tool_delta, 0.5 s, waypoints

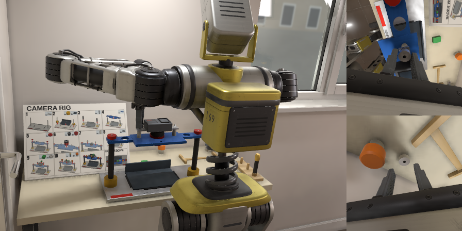R 232 618 1546, -33 94 9, -25 0 -97, 40. L -93 406 1147, 1 100 0, 8 0 100, 28. Base. Camera 668, 2 30 95, 100 -8 0

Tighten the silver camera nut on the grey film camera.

R500500501500501500500 L500501500500500393501
